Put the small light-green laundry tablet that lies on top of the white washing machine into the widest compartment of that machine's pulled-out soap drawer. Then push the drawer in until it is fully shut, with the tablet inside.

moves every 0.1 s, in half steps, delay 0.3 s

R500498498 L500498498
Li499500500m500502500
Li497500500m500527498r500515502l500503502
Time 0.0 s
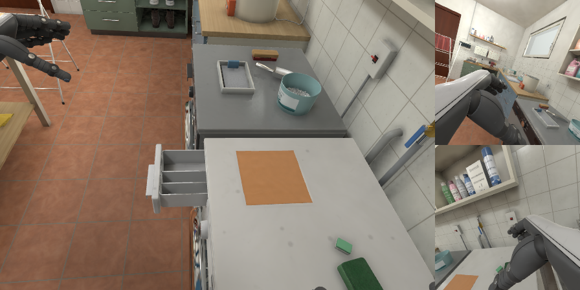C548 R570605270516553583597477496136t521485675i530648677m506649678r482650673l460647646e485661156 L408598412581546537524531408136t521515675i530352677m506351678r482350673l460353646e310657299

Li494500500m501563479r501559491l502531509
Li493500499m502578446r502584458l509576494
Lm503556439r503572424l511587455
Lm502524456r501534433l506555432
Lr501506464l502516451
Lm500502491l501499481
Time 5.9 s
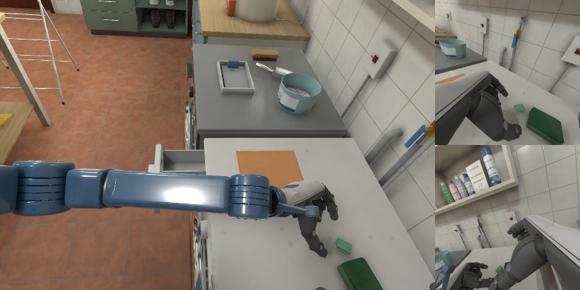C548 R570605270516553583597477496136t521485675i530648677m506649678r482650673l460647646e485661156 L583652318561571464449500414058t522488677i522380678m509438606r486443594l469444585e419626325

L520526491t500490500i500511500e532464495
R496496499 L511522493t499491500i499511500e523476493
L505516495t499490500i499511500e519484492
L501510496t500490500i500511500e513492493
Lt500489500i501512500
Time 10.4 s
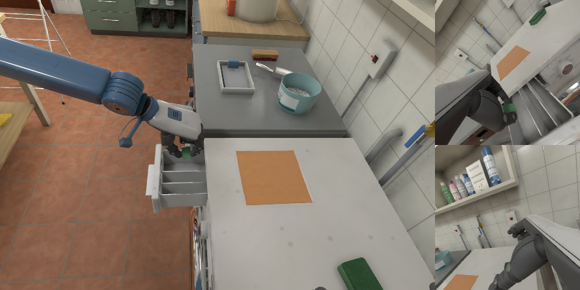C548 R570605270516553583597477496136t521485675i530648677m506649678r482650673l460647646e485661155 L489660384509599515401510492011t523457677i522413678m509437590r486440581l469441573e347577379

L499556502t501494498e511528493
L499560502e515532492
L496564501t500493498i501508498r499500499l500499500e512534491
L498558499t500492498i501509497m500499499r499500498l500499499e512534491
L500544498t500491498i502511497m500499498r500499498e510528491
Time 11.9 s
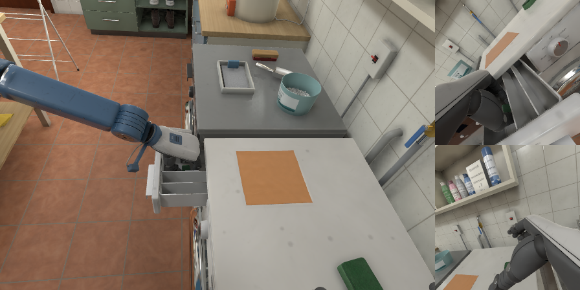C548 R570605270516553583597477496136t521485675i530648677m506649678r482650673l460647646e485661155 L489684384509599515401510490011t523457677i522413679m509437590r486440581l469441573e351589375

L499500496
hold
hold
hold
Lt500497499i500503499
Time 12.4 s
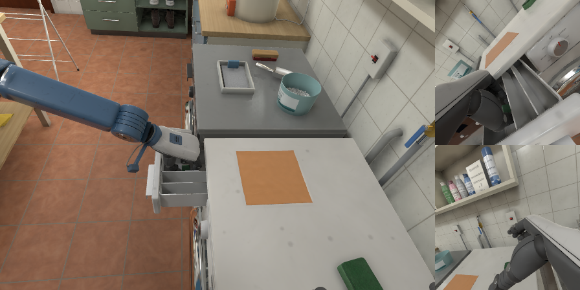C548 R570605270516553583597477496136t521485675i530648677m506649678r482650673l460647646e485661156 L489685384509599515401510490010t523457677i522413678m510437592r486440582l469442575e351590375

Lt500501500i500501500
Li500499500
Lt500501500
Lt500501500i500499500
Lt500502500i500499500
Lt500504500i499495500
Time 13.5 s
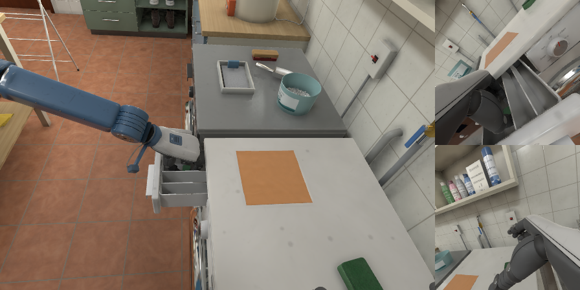C548 R570605270516553583597477496136t521485675i530648677m506649678r482650673l460647646e485661156 L489685384509599515401510490018t523462677i521407678m510437592r486440582l469442575e351590375

L498426499501498494500m499500503r500500503
L493406497503496487500m499500503r500500503l500500502e465474506
L476408493503494479500m500500503r500501502l500500502
L449428483503492469500m500500503r500501502
L427460476504492466500m500500503e380536471
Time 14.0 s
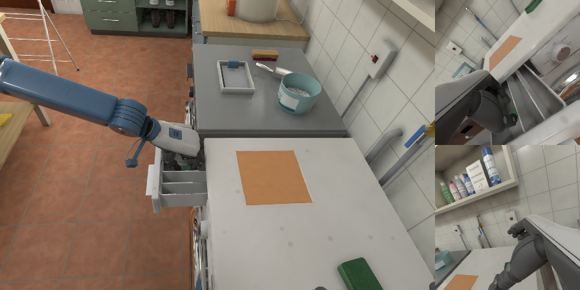C548 R570605270516553583597477496136t521485675i530648677m506649678r482650673l460647646e485661155 L489674384512598516402513489018t522462677i522405678m509439600r486441591l470445583e346585376

L420484476505492468500m500499503r500501501e387530467
L426498474503494470500r500501501e401528464
L432506475502496473500m500499502e410530460
L439506477501496477500e422530459
L442506479501494479500e430530457
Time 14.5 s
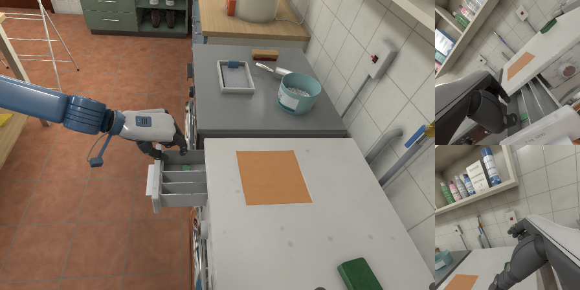C548 R570605270516553583597477496136t521485675i530648677m506649678r482650673l460647646e485661155 L477660380534592522409537484018t522462677i522405678m509439604r486442593l469445585e322590371

L444510482503494479500e436532456
L451518483503496479500e446536455
L458528485502496481500e454542453
L459532485502494481500e460542454
L464538488504494481500e466546453
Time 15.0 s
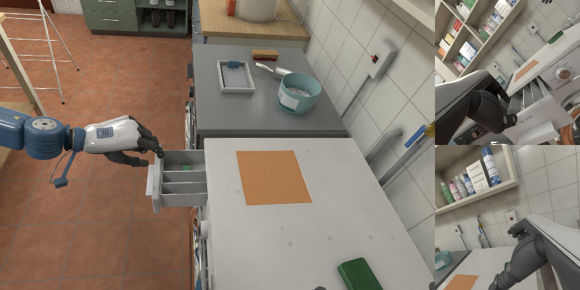C548 R570605270516553583597477496136t521485675i530648677m506649678r482650673l460647646e485661155 L462661375551582526420556481019t522462677i522405678m509438606r486443594l469445585e300597360

L475546491503494479500e480562449
L484556493503494479500e492570448
L488558495502494481500e504560458
L493554496502496481500e512548471
L495544497502496483500
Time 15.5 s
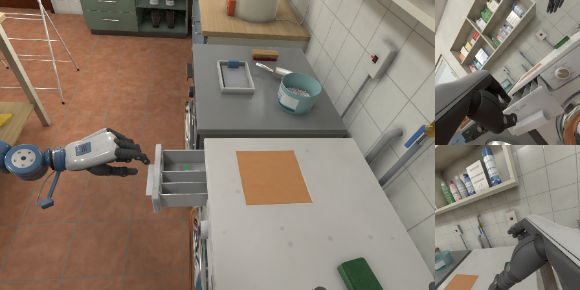C548 R570605270516553583597477496136t521485675i530648677m506649678r482650673l460647646e486661156 L453670372565569531433572480019t522462677i522405678m509438606r486443594l469445585e290612345

L499528496
L500508498
hold
hold
L520498499
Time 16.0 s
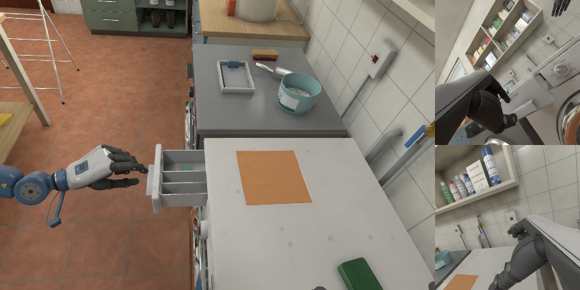C548 R570605270516553583597477496136t521485675i530648677m506649678r482650673l460647646e486661156 L452681372573560534444580479019t522462677i522405678m509438606r486443594l469445585e292620340

L544498502
L567498507
L582496507i499500500
L592496507
L592496507
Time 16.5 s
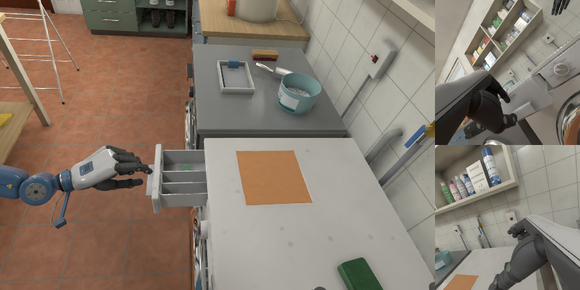C548 R570605270516553583597477496136t521485675i530648677m506649678r482650673l460647646e485661156 L457681372573560534443580479018t522462677i522406678m509438606r486443594l469445585e295623340

L588496506i499498500
L582496507
L571496506e569522504
L557496505i499497500
L540496503
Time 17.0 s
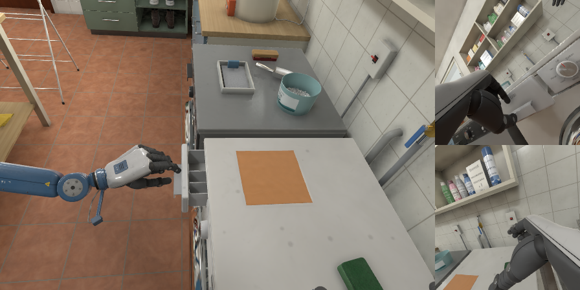C548 R570605270516553583597477496136t521485675i530648677m506649678r482650673l460647646e486661156 L480681374572560533443580479018t522462677i521407678m509438606r486443594l469445585e314634340

L529496501
L525496500
L523498501i500498501m499500500
L523500501i500496502
L525500500i500494502
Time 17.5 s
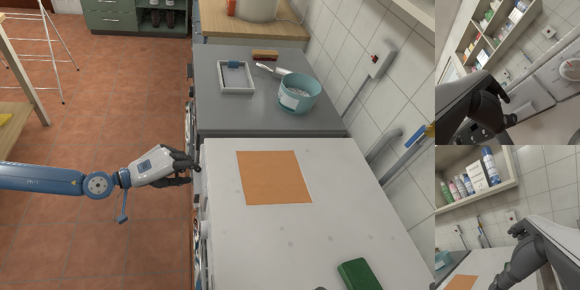C548 R570605270516553583597477496136t521485675i530648677m506649678r482650673l460647646e485661156 L495681376572560533443580479018t522462677i521406677m509438606r486443594l469445585e328639340

L520502499i500490503
L518504498i499485504m499500500
L518504496t499499500i499483504
Li499480505
L513506495i499477505m499500500
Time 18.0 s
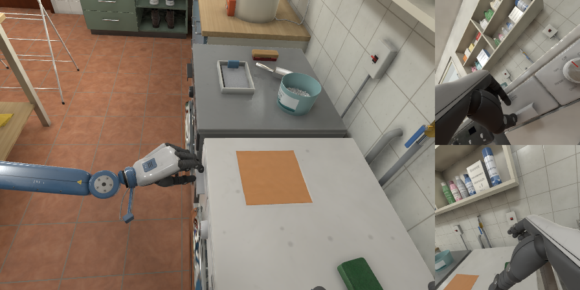C548 R570605270516553583597477496136t521485675i530648677m506649678r482650673l460647646e485661156 L498680377573560534444580479014t522462677i523416675m508438606r486443594l469445585e331640340

L492504492t499503499i499471504
L465502490t500508499i499465503m498500500
R498498499 L432484489t500511500i499463501e436476507
L409468491t500511500i499468498m498500500e414460512
R494496499 L404458492t500508501i500496499m499500500e410452511
L412454492i501513500e418452509
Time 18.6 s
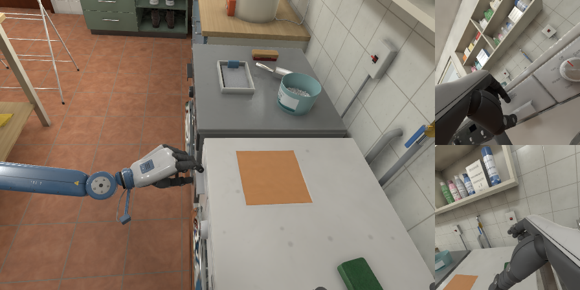C548 R571605270516553583597477496136t521485675i530648677m506649678r482650673l460647646e485661156 L495681376572560534443580479025t521465676i523400679m507438606r486443594l469445585e328639340

R498498500 L433460495i501518500m501500500e438460508
L456472496i500512500e460470505
L479484497m501500500e482484502
L495494495m501500500e499496502
hold
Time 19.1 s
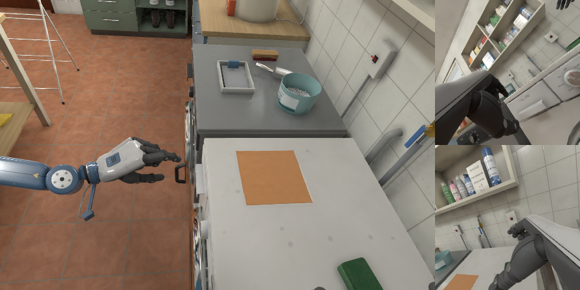C548 R570605270516553583597477496136t521485675i530648677m506649678r482650673l460647646e485661156 L473671374572560534443580479044t521477677i523385678m505438605r486443594l469445585e306628342

Li499501500m501500500
Li498501500m501500500
L498498499
hold
Lm501500500
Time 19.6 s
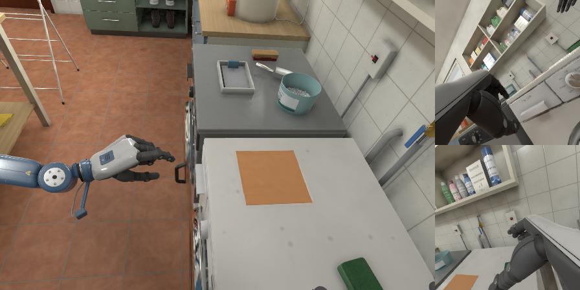C548 R570605270516553583597477496136t521485675i530648677m506649678r482650673l460647646e486661156 L471669373572560534443580479041t521476677i522390678m507438605r486443594l469445585e303626342

hold
hold
hold
hold
hold
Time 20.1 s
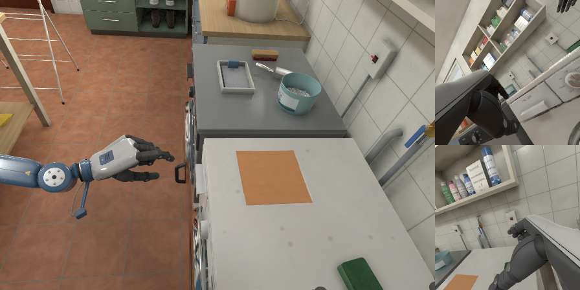C548 R570605270516553583597477496136t521485675i530648677m506649678r482650673l460647646e485661156 L471669373572560534443580479041t521476677i521390678m509439605r486443594l469445585e303626342

hold
hold
hold
hold
hold
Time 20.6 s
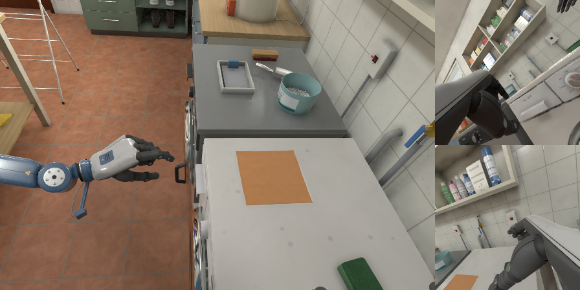C548 R570605270516553583597477496136t521485675i530648677m506649678r482650673l460647646e485661156 L471669373572560534443580479041t521476677i521390678m509439605r486443594l469445585e303626342

done
